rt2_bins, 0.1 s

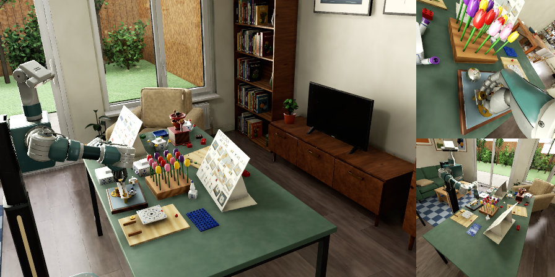R 394 85 841, -1 1 -100, 74 -67 -1, 9, tips 6 35 122, 24 60 124, 7 57 124, -10 41 59, -21 40 53. Base. Camera 90 -1713 1787, 39 84 -38, 90 -43 -4

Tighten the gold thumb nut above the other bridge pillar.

0 128 128 128 128 129 127 255 129 128 128 128 128 128 128 128 128 128 128 128 128 128 128 128 128 128
